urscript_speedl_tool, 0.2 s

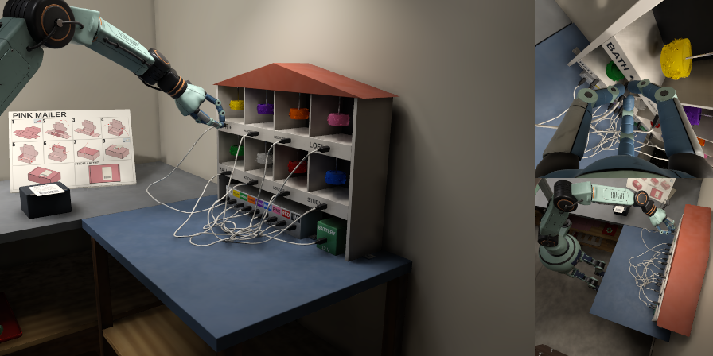R -146 181 1392, 64 65 41, 74 -38 -56, 9, tips 0 -7 145, 13 8 147, -8 14 146. Base. Camera 454, 0 24 97, 100 -1 0

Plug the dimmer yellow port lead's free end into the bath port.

speedl(in_tool([0.000, 0.000, 0.000, 0.00, 0.00, 0.00]), a=5)
rq_move(255)
set_thumb([0.000, 0.000, 0.000])
set_index([0.000, 0.000, 0.000])
set_middle([0.000, 0.000, 0.000])
set_base([0.000, 0.000, 0.00])
